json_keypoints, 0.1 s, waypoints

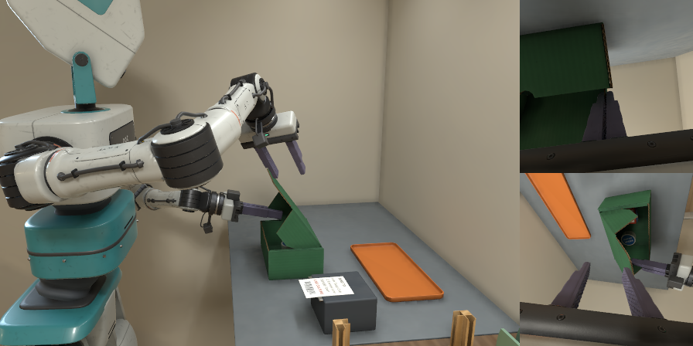R 518 49 284, 37 51 -78, -92 34 -21, 57. L 507 237 104, 97 5 -22, -5 100 0, 2. Base. Camera 409 -970 542, 4 97 -25, 100 -4 -2
{"right": {"points": [473.8, -12.1, 376.9, 553.4, 36.0, 291.8, 482.5, 62.5, 275.7]}, "left": {"points": [390.2, 230.8, 130.2, 506.6, 247.7, 103.9, 507.7, 225.4, 104.0]}, "base": [0.0, 0.0, 0.000]}

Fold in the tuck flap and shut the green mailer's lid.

{"right": {"points": [501.1, 53.6, 354.8, 564.5, 115.4, 265.0, 489.7, 115.3, 245.5]}, "left": {"points": [390.9, 231.3, 130.3, 507.0, 249.1, 103.0, 508.2, 225.1, 103.1]}, "base": [0.2, 0.0, 0.000]}
